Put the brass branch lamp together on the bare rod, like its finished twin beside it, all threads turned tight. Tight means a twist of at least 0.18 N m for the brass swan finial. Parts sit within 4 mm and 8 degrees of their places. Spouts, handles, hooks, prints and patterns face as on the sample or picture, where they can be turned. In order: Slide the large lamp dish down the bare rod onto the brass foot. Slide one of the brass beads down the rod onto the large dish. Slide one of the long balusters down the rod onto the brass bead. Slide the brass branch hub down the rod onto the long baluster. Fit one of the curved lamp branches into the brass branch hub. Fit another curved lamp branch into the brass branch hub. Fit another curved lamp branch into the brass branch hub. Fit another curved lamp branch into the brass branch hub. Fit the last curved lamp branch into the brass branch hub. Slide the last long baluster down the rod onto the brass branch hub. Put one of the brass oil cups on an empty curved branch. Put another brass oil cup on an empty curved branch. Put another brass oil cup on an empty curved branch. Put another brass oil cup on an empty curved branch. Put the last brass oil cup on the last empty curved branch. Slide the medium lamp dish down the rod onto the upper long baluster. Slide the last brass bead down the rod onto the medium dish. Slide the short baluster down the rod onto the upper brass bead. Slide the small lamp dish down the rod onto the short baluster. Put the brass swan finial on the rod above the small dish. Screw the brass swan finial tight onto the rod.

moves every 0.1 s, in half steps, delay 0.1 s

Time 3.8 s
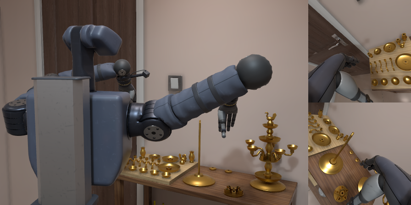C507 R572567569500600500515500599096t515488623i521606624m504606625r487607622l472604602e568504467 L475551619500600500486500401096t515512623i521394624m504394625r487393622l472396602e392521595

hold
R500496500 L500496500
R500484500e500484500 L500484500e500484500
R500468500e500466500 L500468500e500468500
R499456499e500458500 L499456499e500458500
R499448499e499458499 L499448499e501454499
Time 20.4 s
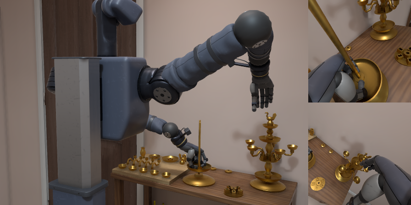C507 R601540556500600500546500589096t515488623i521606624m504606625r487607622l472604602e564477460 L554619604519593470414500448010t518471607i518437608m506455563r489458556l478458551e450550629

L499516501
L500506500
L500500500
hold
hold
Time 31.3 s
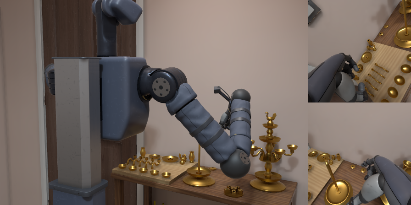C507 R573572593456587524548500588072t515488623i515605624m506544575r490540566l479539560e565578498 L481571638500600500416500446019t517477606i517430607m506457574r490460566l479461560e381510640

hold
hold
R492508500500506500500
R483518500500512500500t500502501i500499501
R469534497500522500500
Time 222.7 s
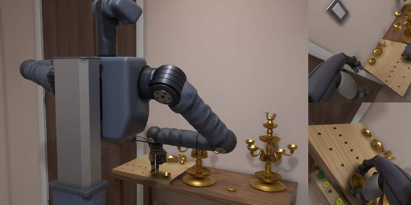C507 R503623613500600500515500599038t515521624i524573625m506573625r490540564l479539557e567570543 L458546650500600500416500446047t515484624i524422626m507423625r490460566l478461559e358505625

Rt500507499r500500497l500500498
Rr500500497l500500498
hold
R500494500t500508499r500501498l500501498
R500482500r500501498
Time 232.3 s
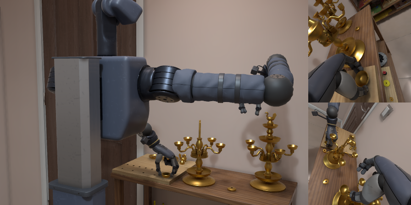C507 R601547576500600500446500584053t515512624i524581625m506581625r490540566l479539559e591518486 L516623605500600500401500515039t515480624i524427626m507426625r490460566l479461559e425542641

Lt501492498i500503499m500503499r500500497l500500497
Ll501500497
Lt501492499i499505500m500504500r500500497l501500497
Lm500504499r500500497
Ll500500498
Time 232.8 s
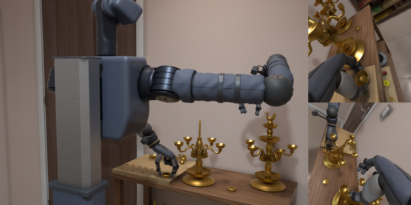C507 R601547576500600500446500584053t515512624i524581625m506581625r490540566l479539559e591518486 L516623605500600500401500515037t515479624i524427625m506426625r491460562l479461556e425542641

Lr500500497l500500498
hold
L499494499r499499497l500499498
L499482499
L497470494
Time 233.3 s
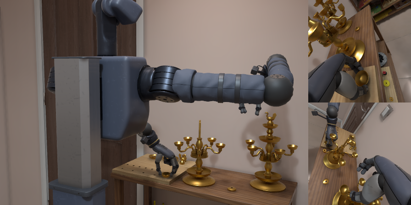C507 R601547576500600500446500584053t515512624i524581625m506581625r490540566l479539559e591518486 L516622605500600500401500515037t515479624i524427626m506427625r490459558l479460553e425542641

L492462489r500499499l500499499
L483452469
L472440446
L479428428501500501500m500503500r500499499l500499499e510482504
L499416422e538474501
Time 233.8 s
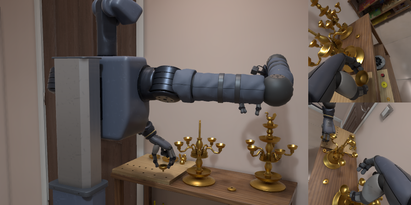C507 R601547576500600500446500584053t515512624i524581625m506581625r490540566l479539559e591518486 L511608596500600500401500515037t515479624i524427626m506427625r490458557l478459552e423538642

L530412431e566466496
L561412448e585456489
L584418468501500501500
L596426483
L600436490
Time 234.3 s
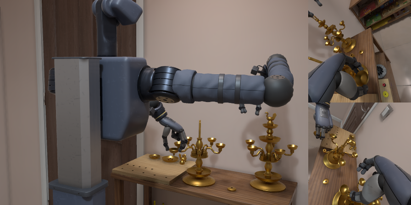C507 R601547576500600500446500584053t515512624i524581625m506581625r490540566l479539559e591519486 L528583581499600501401499515037t515479624i524427626m506427625r490458556l478458551e445525639

L600444496
L588456497
L566470499
L541486501
L520498503
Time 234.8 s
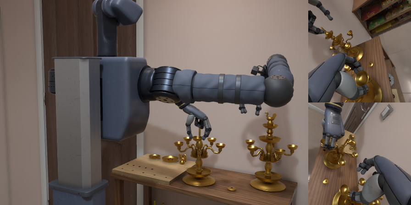C507 R601547576500600500446500584053t515512624i524581625m506581625r490540566l479539559e591519486 L549573580499600501401498515037t515479624i524427626m506427625r490458556l478458551e459519632

L504504501
L499504501
hold
L500500500
hold
L499504499
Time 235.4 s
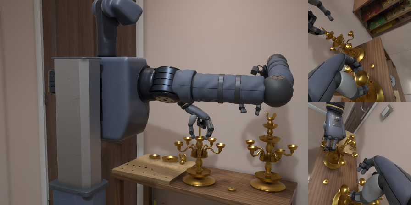C507 R601547576500600500446500584053t515512624i524581625m506581625r490540566l479539559e591519486 L550574581499600501401499515037t515479624i524427626m506427625r490458556l478458551e461520631

L499514499503500500500e503516497
L497524500504500501500e501536496
L497532500e499542496
L500532500503500500500e497530497
L499524501e500516497
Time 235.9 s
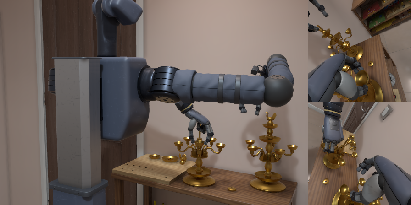C507 R601547576500600500446500584053t515512624i524581625m506581625r490540566l479539559e591518486 L550580580498600503401498515037t515479624i524427626m506427625r490458556l478458551e461526630

L499514499e499512499
L500510500e494518500
L500508500e494518500
hold
hold
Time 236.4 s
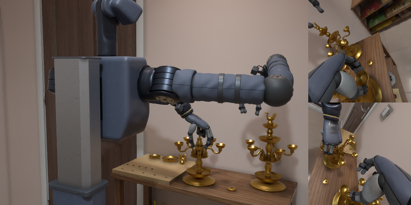C507 R601547576500600500446500584053t515512624i524581625m506581625r490540566l479539559e591518486 L550584581499600504401498515037t515479624i524427626m506427625r490458556l478458551e461531629

hold
L497506500
L497510500500502500500
L493508501500508500500
L492502503500512500500
L493500501
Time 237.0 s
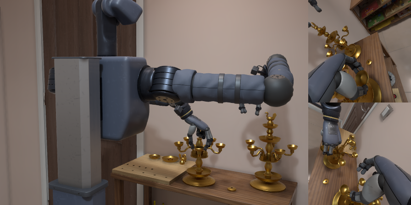C507 R601547576500600500446500584053t515512624i524581625m506581625r490540566l479539559e591518486 L549585581499600504402498518037t515479624i524427626m506427625r490458556l478458551e460531630

Lt499492499i500506499m500504499r500499500
hold
hold
Lt501496499i499502499m500502499
Lt501500500i500499500m500499500
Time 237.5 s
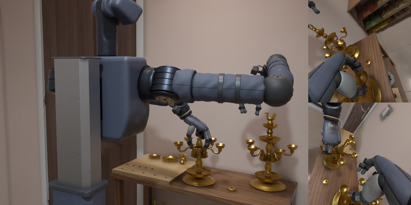C507 R601547576500600500446500584053t515512624i524581625m506581625r490540566l479539559e591518486 L548585581499600504402498521036t514479624i524428626m506428625r490457556l478458551e459531630

Lt501501500i500498500m500498500r500501500
Lt501502500i500497500m500497500
Lt500504500i500496500m500496500
Lt500507500i500493500m500493500r500501502l500501501
Lm500495500l501503503
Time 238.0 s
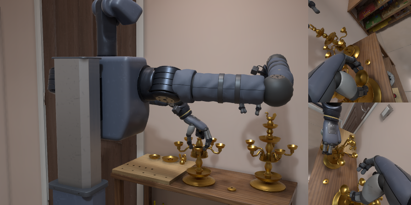C507 R601547576500600500446500584053t515512624i524581625m506581625r490540566l479539559e591518486 L548585581499600504402498521042t515481624i524424625m506424625r490458556l478458551e459531630

Li500497500r500501506l500501503
Lr500501504l501502504
Ll501501505
L499492501r500500502
L499482501l500500503
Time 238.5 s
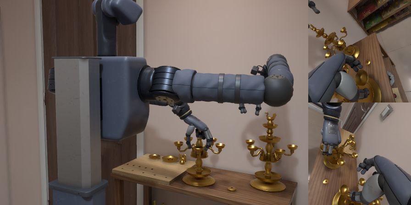C507 R601547576500600500446500584053t515512624i524581625m506581625r490540566l479539559e591518486 L548585581499600504402498521053t515487624i524419625m507419625r490460562l479461556e459531630

L494476506500496500500t500501500i500499500m500499500r500500502
L486478514500488500500r500500502
L472484528499476499500t500503500i500497500m500497500r500500502
L459488544499464499500
L452490554500456500500t500504500i500496500m500496500
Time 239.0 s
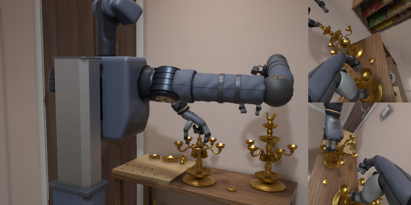C507 R601547576500600500446500584053t515512624i524581625m506581625r490540566l479539559e591518486 L545580584499600504401498511056t515488624i524418625m507418625r490460565l479461559e456529633

L448494558499452501500
L449498559499450501500t500505500i500496500m500496500
L452502562500448500500
L456508564500448500500t500505500i500496500m500496500
L459514564500448500500
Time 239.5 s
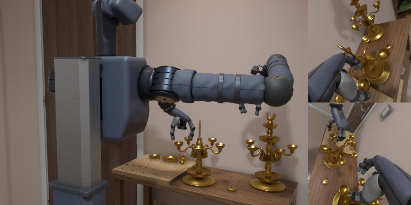C507 R601547576500600500446500584053t515512624i524581625m506581625r490540566l479539559e591518486 L532579600498600502406499466067t515494624i524412626m507412625r490460565l479461559e443528639

L465518566500448500500t500504500i500496500m500496500e475520506
L470522566500448500500
L477528568500448500500t500504500i500496500m500495500
L483534571500448500500
L487538569500450500500t500504500i500496500m500496500
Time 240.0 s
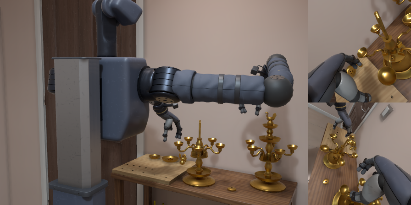C507 R601546576500600500446500584053t515512624i524581625m506581625r490540566l479539559e591519486 L522584619498600500434499425078t515500624i524407626m507407625r490460565l479461559e436533641

L491542571500452500500
L497546574501452499500t501504500i499496500m500496500
L501548575503452500500
L504548575500452500500t500504500i500496500m500496500
L507550578501452499500
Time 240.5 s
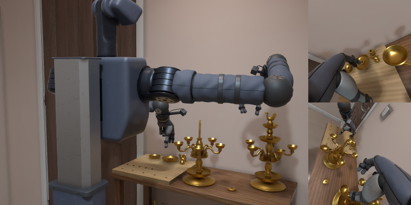C507 R601547576500600500446500584053t515512624i524581625m506581625r490540566l479539559e591519486 L521596639499600499476499403090t515506624i523401626m507401625r490460565l479461559e438540639

L510552581501452499500t500503499i500497499m500496500
L510552581501454499500e545528469
L511550576501456499500t500503499i500497499m500496500
L511546568503462500500
L510534552503470500500t500502500
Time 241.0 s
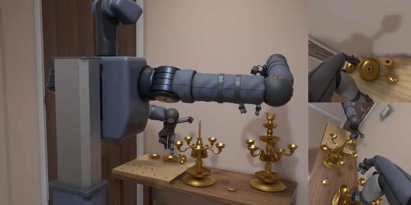C507 R601547576500600500446500584053t515512624i524581625m506581625r490540566l479539559e591518486 L523611661500600499520499402096t515510623i524396625m507396625r490460565l479461559e449546631

L507520533501480499500t500501500
L503510517501490499500
L501504507
hold
hold
